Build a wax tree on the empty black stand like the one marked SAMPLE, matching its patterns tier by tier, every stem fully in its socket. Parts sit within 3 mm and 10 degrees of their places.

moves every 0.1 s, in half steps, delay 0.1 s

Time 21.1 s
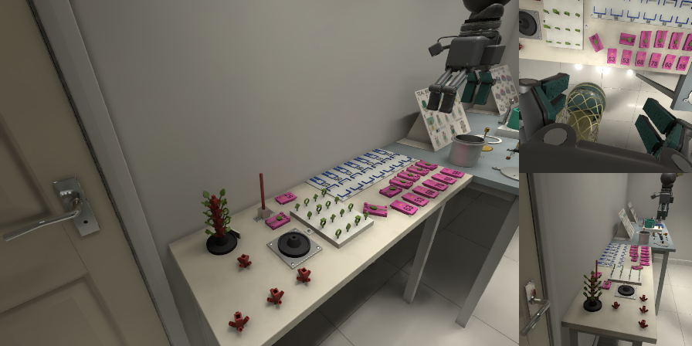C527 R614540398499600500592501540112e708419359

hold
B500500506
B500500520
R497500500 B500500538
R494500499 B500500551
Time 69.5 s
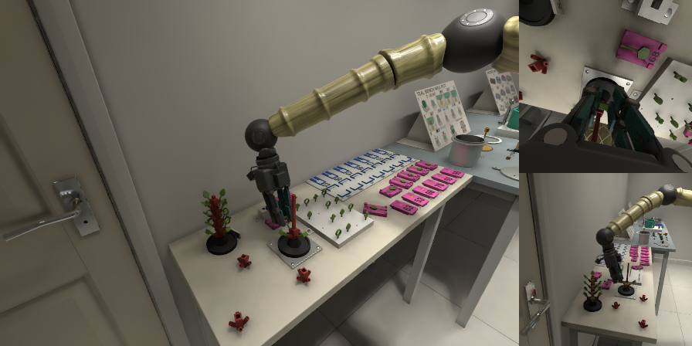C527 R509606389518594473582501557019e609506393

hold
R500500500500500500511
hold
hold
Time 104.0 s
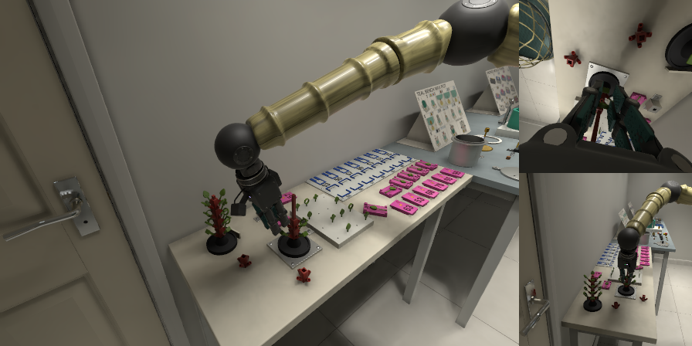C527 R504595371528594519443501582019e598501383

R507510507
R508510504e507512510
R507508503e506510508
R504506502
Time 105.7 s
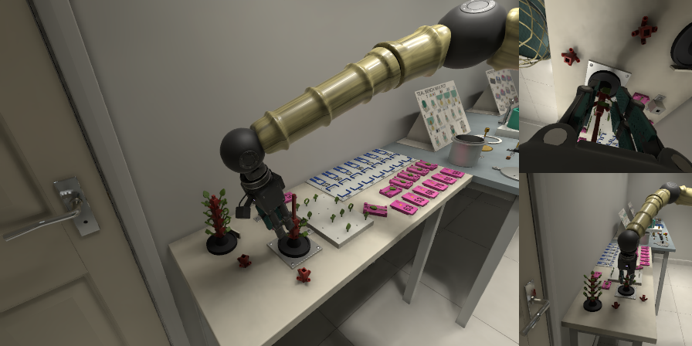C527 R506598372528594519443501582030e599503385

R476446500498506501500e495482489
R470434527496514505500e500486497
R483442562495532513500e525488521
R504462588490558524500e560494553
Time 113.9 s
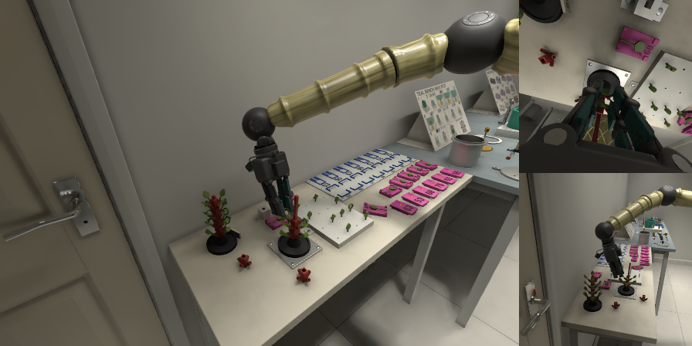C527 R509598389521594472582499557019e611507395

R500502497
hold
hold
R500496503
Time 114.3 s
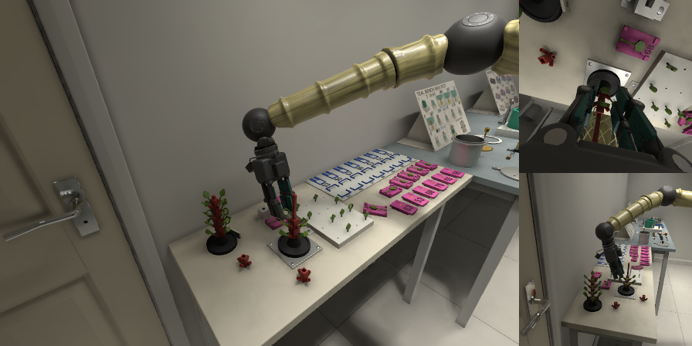C527 R509599389521594472582499557030e611508395

R496488505
R490470514
R490452524
R516440540505500504500
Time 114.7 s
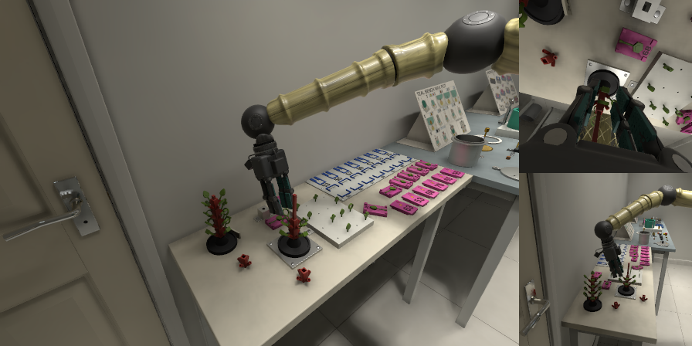C527 R508594392521594472582499557030e610505395

R548438554513500508500e569440534
R582456557522500516500e608422551
R604482549531500522500e634416554
R614502539536500526500e644418547
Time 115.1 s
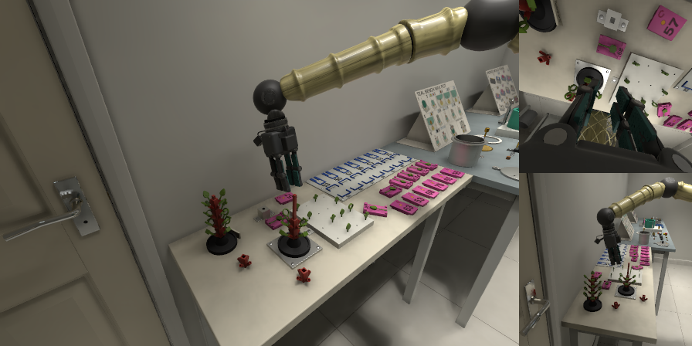C527 R521584403512598484582499557030e632489404

R617514532539500526500e639426533
R617526529539500526500e626436521
R615538526536500526500e613446513
R606550520531498522500e590466509
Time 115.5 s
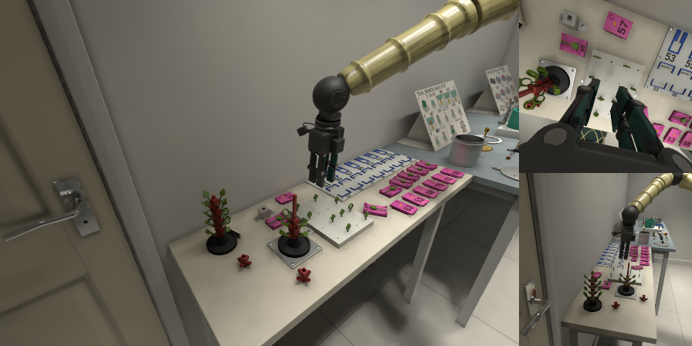C527 R543588409494599510582499557030e654478409

R590562516524498517500e567494511
R557564511513500508500e534516513
R527560507504502502500
R510542503
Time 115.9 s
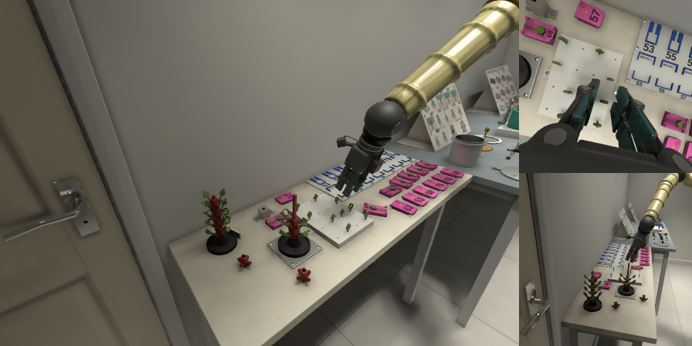C527 R562600412480594527582500557030e669475411

R502520499
R499506498
hold
hold
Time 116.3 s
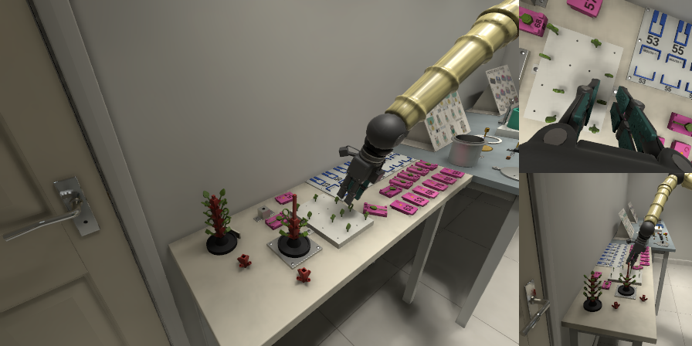C527 R564606413481594528582500557030e668478412

hold
hold
R500508500
R500518500
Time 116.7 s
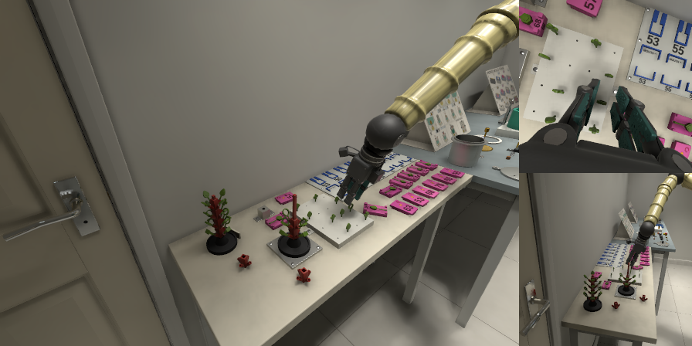C527 R564607413481594528582500557030e667479412

R500526500
R499526498
R499520498
R500512500
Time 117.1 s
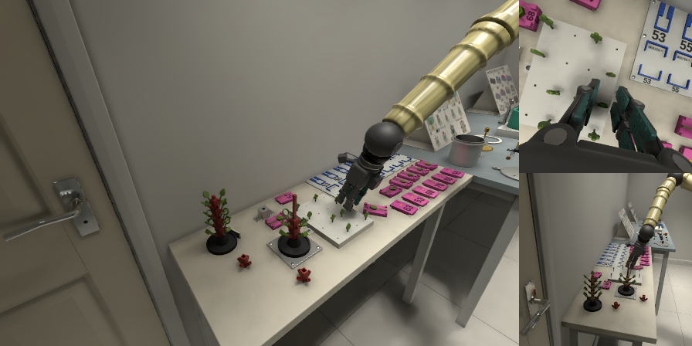C527 R563612413481594528582500557030e665481413

R500506500
R500502500501498502470
Re505506504
R500500500500500500500
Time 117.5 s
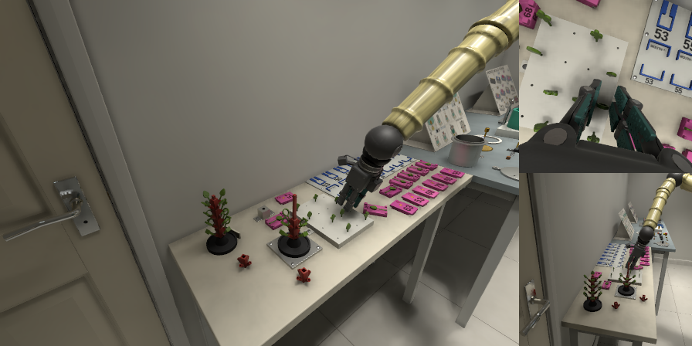C527 R563613413480594528582500557019e665482413

hold
R500500497
R500496497
R500492500
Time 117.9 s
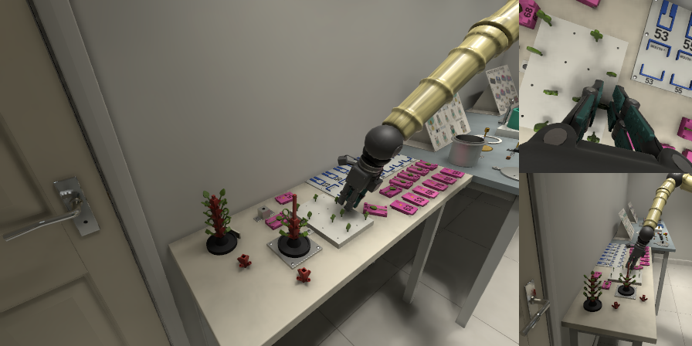C527 R563613413480594528582500557019e665482413

R500478500
R499464498
R496446498500502500500e516470491
R491436494498510497500e509468489
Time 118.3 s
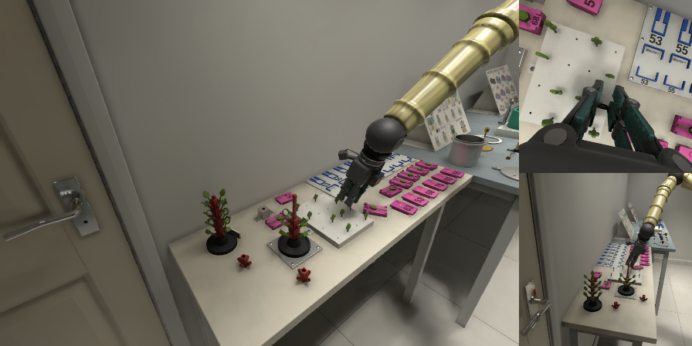C527 R563607413480594528582500557019e666479412

R475436489487534492500e480472485
R459444480475560489500e451484483
R444454474465580488500e439502487
R439462467458592493500e444518494
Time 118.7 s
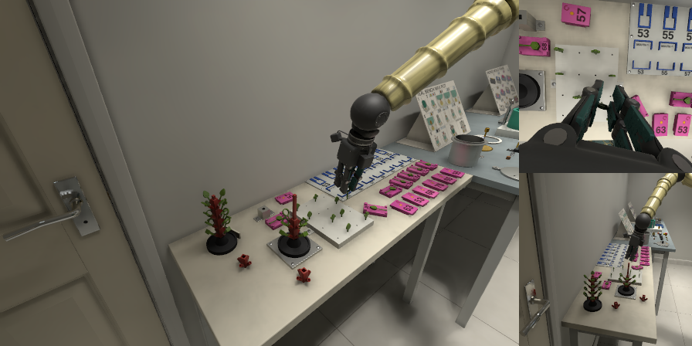C527 R557594410493598519596501528019e663474410

R436470465457598501500e462528502
R432478463455598510500e481534508
R429488460458598518500e498532511
R431498459465594523500e507522510
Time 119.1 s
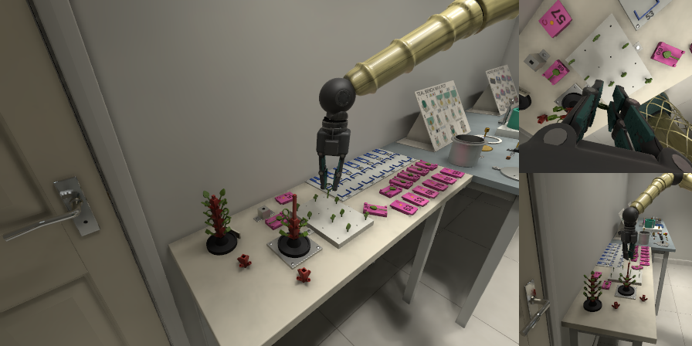C527 R543588402494599490590501456019e654479409

R439508455472576523500e501512504
R449518456483550517500e490508500
R463526462493524510500
R477526472
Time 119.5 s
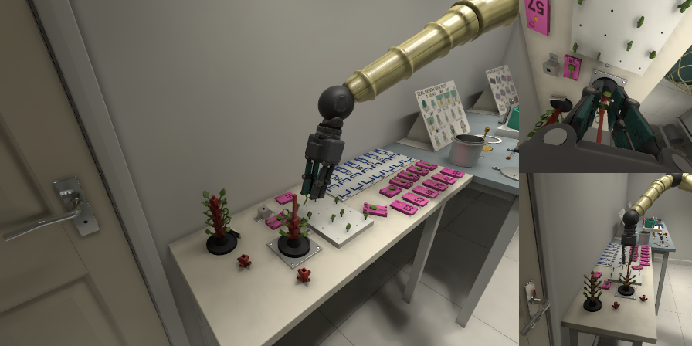C527 R530590393474594480559500419019e653482410

R490518483500502503500
R497510492
hold
hold
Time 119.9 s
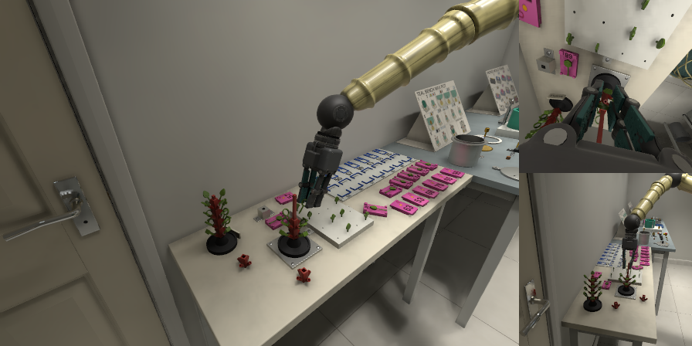C527 R528593390472594481557500418019e649483409

hold
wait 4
R502500496
R503502493499498498500
R503504490
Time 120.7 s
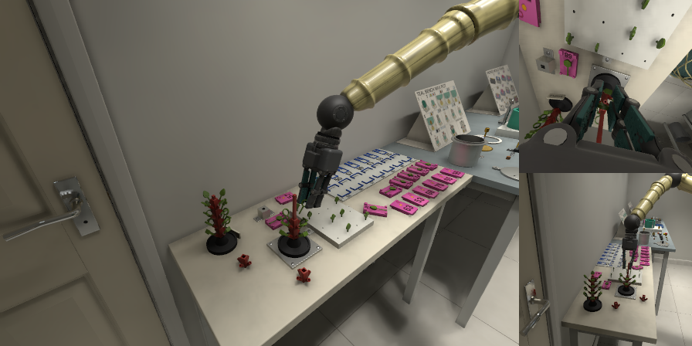C527 R528594390472594480557500418019e649483409

R500506490497498500500
R499508491497498500500
R498508494
R495508493
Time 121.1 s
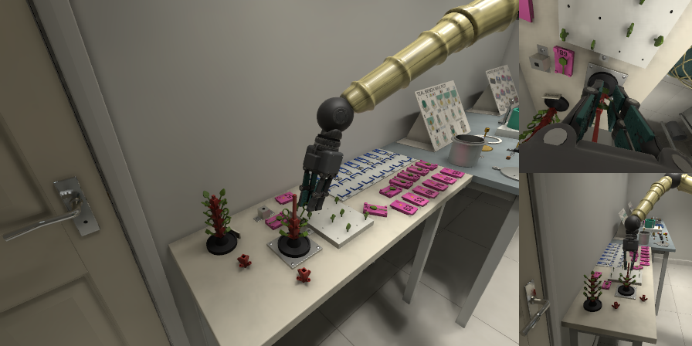C527 R528595388473594478559498419019e648484409

R493508493
R493510493
R493512493
R494512495
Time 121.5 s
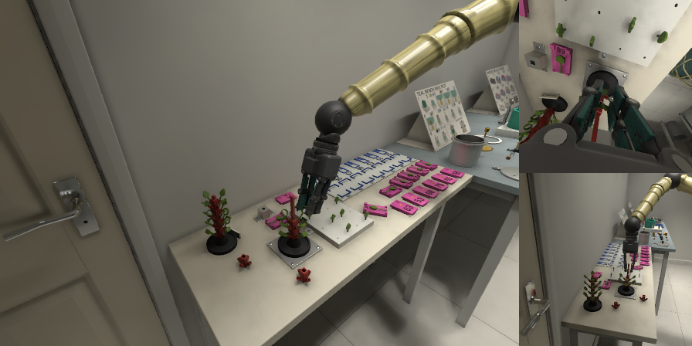C527 R527597387473594478559498419019e647485409

R494504499
R497500500
R499500498
hold
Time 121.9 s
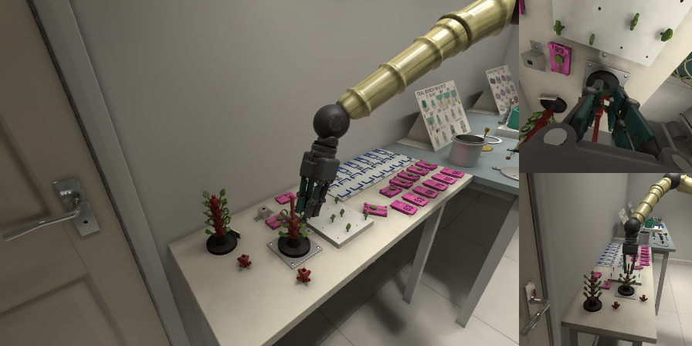C527 R526598386473594478559498419019e645485409

hold
hold
R499502498
R496504498e497510502
hold
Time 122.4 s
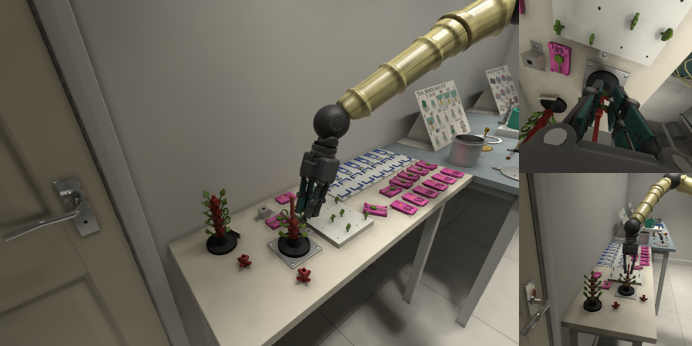C527 R526598386473594478559498419019e645485409

R498504497500500500511
hold
R499504498
hold
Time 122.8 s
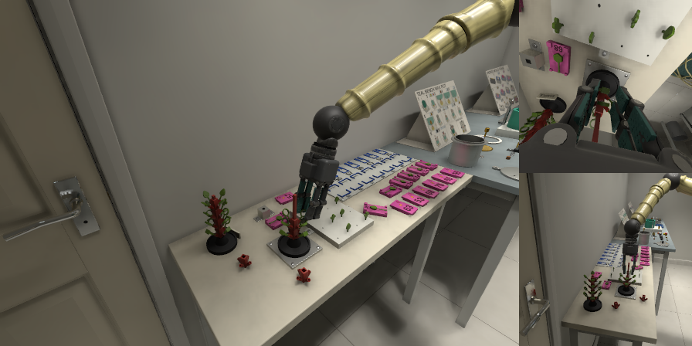C527 R526599386473594478559498419030e645486409

hold
R503496500
R504492502
R509480506
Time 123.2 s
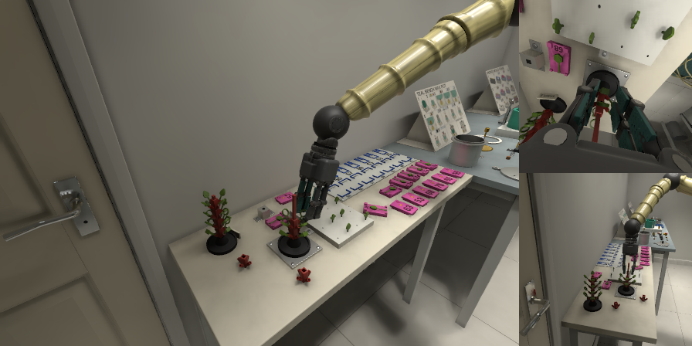C527 R526599386473594478559498419030e645486409

R514466510
R521450502500494497500e527474500
R523442488505486494500e521468495
R514450461515462487500e480464480
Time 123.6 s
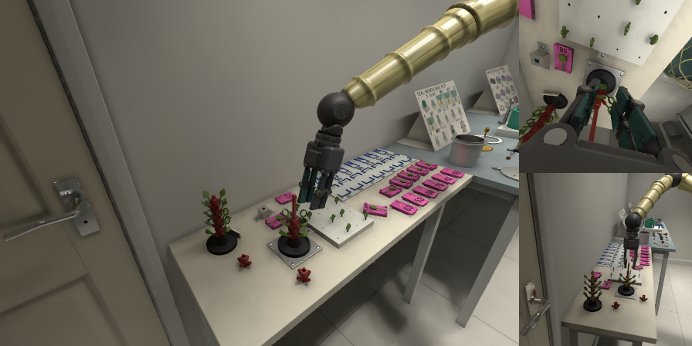C527 R530590387475594478561498421030e649482409

R499464434522436479500e436464462
R483488421531418478500e403468447
R474506423538410480500e390472436
R469522426542408487500e392474428
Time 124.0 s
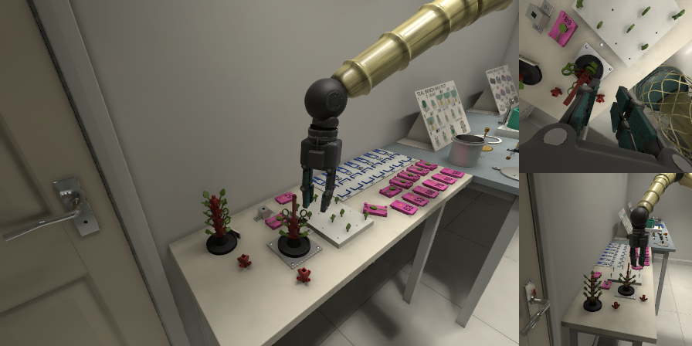C527 R529585373496599490592500460030e639474402

R465534434544408496500e400476426
R464546440544410503500e413480430
R464552447540416508500e429484438
R470562455530434511500e441500452
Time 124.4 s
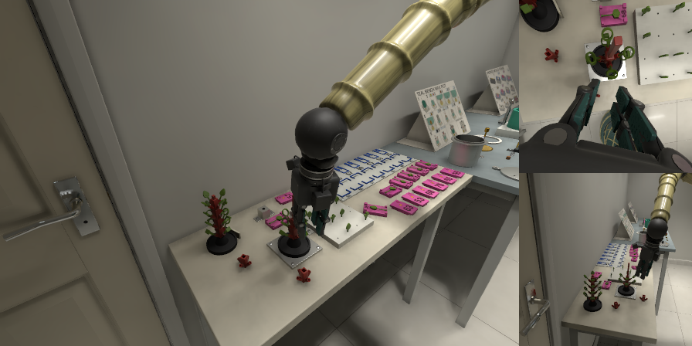C527 R522593360494598521597500526030e618469387

R478564466517458510500e453516469
R489558481508478504500e467524484
R497546492e479524495
R499528498
